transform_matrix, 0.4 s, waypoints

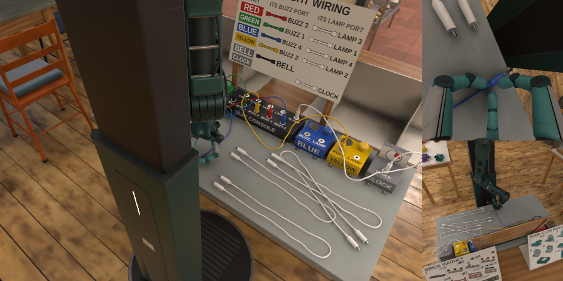R 89 40 14, -55 -4 -83, -48 83 28, 23, tips 0 -20 136, 17 10 136, -18 10 136. Base. Camera -417 -411 781, 57 43 -70, 60 -80 1
matrix: -0.682 -0.483 -0.550 0.089 -0.555 0.831 -0.042 0.040 0.477 0.276 -0.834 0.014; gripper: 0.023; thumb: 0.000 -0.020 0.136; index: 0.017 0.010 0.136; middle: -0.018 0.010 0.136
base: 0.000 0.000 0.000

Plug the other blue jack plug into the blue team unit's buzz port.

matrix: -0.682 -0.482 -0.550 0.087 -0.555 0.831 -0.040 0.041 0.476 0.277 -0.834 0.007; middle: -0.018 0.011 0.136
